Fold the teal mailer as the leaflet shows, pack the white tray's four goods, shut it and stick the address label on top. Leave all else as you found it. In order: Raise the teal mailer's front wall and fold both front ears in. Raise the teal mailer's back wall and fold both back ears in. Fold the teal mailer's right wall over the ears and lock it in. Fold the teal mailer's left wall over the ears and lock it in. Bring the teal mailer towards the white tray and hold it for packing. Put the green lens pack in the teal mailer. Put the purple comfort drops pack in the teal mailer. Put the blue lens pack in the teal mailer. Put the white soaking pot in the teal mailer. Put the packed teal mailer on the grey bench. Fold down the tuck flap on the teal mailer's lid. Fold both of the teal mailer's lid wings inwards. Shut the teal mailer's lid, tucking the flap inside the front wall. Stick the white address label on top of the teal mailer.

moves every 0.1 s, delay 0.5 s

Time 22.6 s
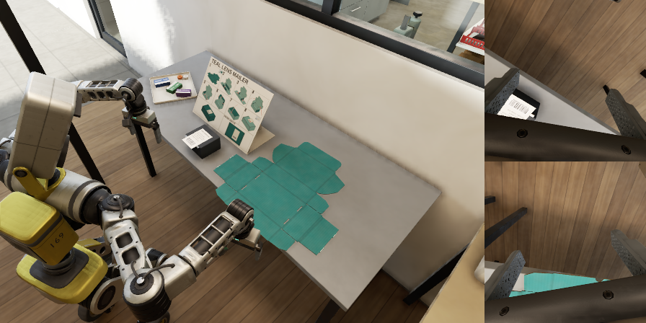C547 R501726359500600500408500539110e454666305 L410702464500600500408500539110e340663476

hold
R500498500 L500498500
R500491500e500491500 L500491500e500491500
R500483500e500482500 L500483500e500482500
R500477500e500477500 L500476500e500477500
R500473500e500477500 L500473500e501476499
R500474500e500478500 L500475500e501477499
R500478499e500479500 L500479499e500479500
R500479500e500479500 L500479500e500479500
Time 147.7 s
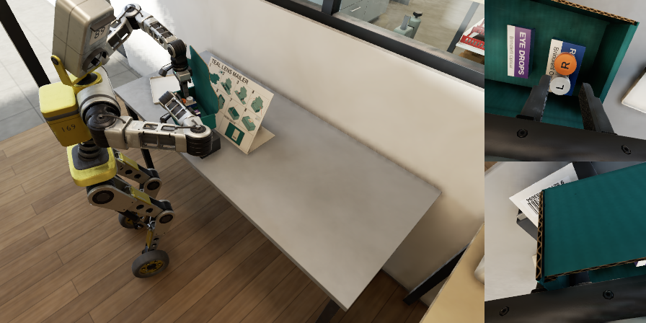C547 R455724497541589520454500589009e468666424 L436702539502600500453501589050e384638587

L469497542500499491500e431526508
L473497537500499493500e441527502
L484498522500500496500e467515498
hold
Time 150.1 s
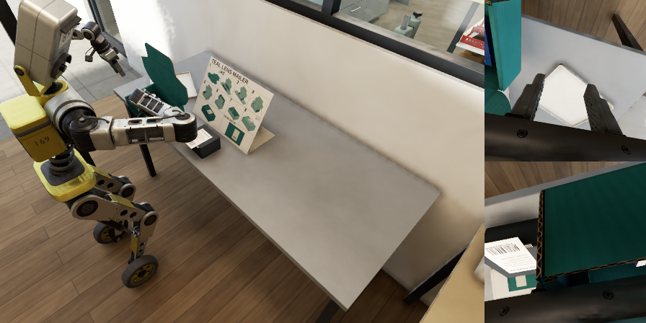C547 R422724507534589531432500573009e454667439 L358697568527596507432514572051e272652573

R526530541500501501500 L512502522516511501500
R522534535e494514518 L511501521516511501500
R513539522 L511500520517510501500
R505540510 L511500521517510501500
R501531502 L512500521517510502500
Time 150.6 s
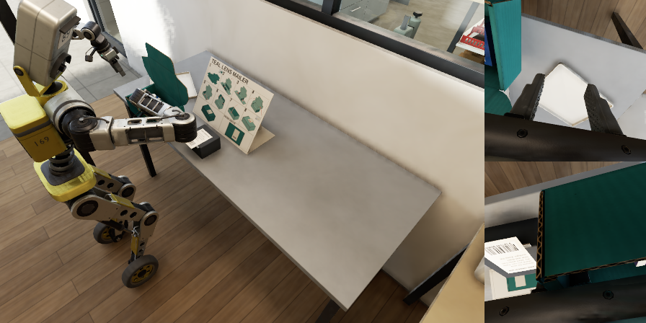C547 R423725509534589531432500573009e454668440 L358697569527596510433511574054e273651574

R500517500 L511499521516510502500
R499508500 L511499520516511501500
R499505500 L511499520517511501500
L512499520517510501500e506497501
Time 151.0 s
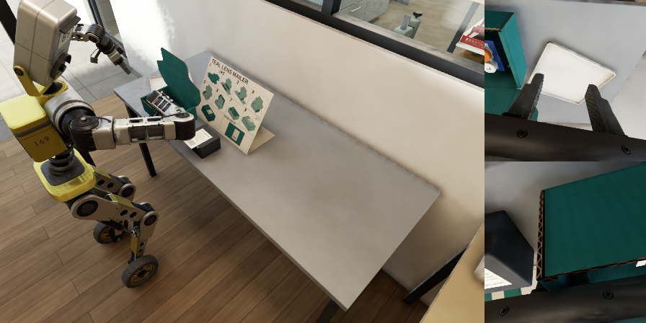C547 R432740523534589530433501574009e451674448 L363697579527592528446490584054e277650575

L512499520516510501500
L511499519515510501500
L509500516513509501500
L506499509508505500500
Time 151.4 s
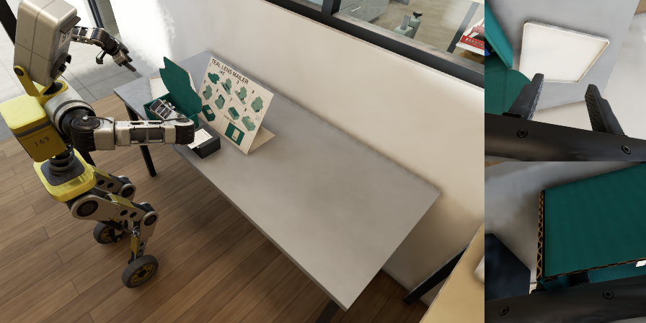C547 R432749524533589530433500574009e450680448 L368697588531584545460468586054e280650576

hold
hold
hold
R501500502500500499515 L505494500505503500500
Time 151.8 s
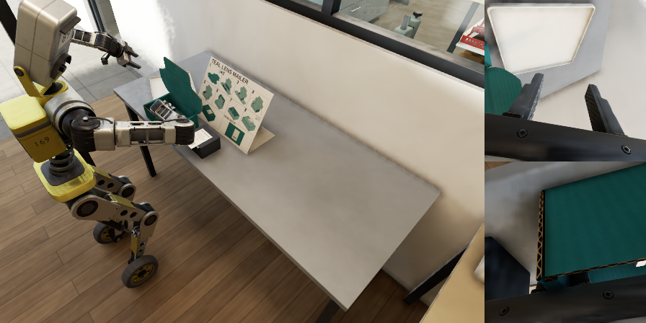C547 R432750524533589530433500574009e450680448 L373697596537572559474447581054e282650577

R502498503501501498500 L511488500509506501500
R501493502 L514485499511507501500
R501486501 L514485499511507501500
R500470501499500502500e504480500 L513485498511507501500
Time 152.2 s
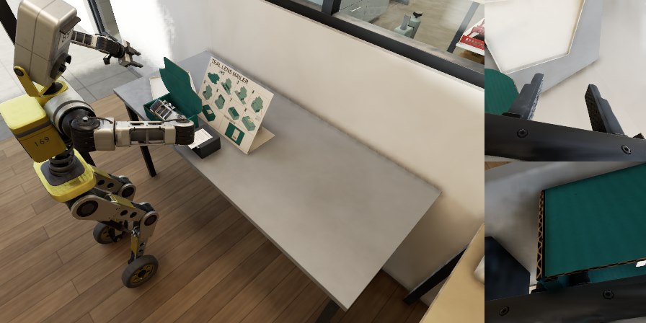C547 R432750524533589530433500574009e450680448 L374697599539568562478442578054e282650577

R501457500497499504516 L513485498511507501500
R503452497497495504500 L513486498511507500500
R504456494499490503500 L513486498511507500500
R506466491503486501500 L513486498511507501500
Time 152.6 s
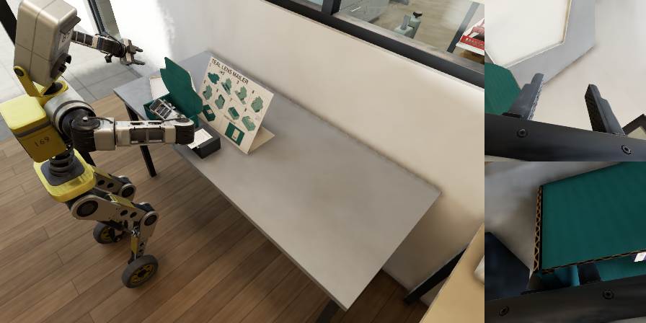C547 R433748525534589531433500574024e450680449 L379692599544560567485432571054e284649578

R508477490506484499500 L514485498511507501500
R509483489507482498500 L514485498511507501500
R509484489507482498500 L513485498511507501500
R509485490506482498500e501492464 L513486498511507501500
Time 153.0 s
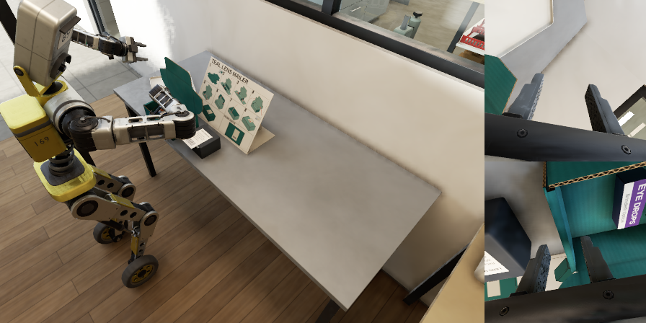C547 R433730524529591530430499571040e452670447 L384685598550549571493421560054e288647578

R510486491506482499500 L513486498511508501500
R511487491506481499500 L514485497511508500500e505494499
R511488492506481499500 L514485496511507500500
R512488493506481499500 L516485494511507501500
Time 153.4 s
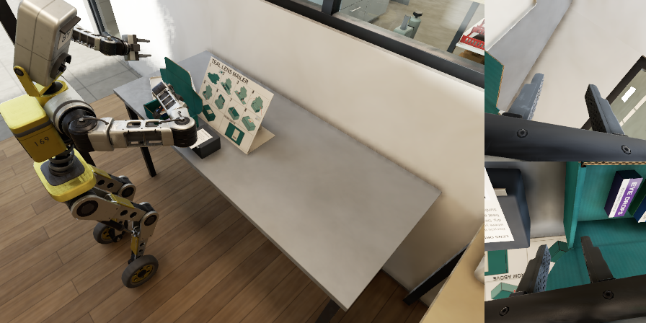C547 R437720520521588543414495551040e455665433 L390679597557539573500412547054e291646579

R512489493505481499500 L518486492511507501500
R513490493505481499500 L522486487511507501500
R513490493505481500500 L525488482510506501500
R513490493505481500500 L526492478507504500500e530489498
